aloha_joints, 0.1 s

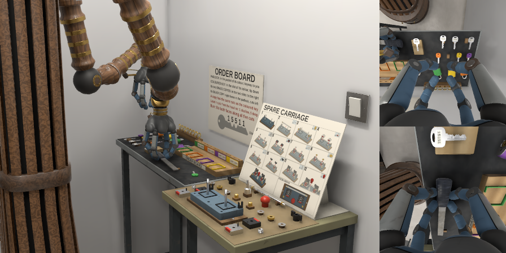R joints -16 29 -61 64 25 -80 115, 453 229 19, 0 0 -100, 69 -72 0, 36, tips 0 -31 177, 26 8 175, 5 25 176, -24 -7 175. L joints 14 6 16 107 -2 -113 -77, 506 479 194, 0 0 -100, -70 72 0, 38, tips 0 29 179, 28 0 179, 0 -28 179, -28 0 179. Torso joints 679. Base. Camera -354 -1538 598, 46 86 -23, 88 -47 0
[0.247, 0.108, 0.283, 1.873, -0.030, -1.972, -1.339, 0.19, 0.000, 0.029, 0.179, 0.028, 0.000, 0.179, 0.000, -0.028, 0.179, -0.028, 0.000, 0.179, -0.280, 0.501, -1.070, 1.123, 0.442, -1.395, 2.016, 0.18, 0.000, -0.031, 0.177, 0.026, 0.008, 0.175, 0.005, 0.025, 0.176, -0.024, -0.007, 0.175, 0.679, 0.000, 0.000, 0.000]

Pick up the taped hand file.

[0.247, 0.107, 0.283, 1.873, -0.030, -1.972, -1.338, 0.19, 0.000, 0.028, 0.179, 0.028, 0.000, 0.179, 0.000, -0.029, 0.179, -0.028, 0.000, 0.179, -0.265, 0.495, -1.070, 1.159, 0.436, -1.424, 2.016, 0.11, 0.000, -0.015, 0.168, 0.007, -0.013, 0.164, -0.006, 0.003, 0.163, -0.004, 0.011, 0.163, 0.679, 0.000, 0.000, 0.000]
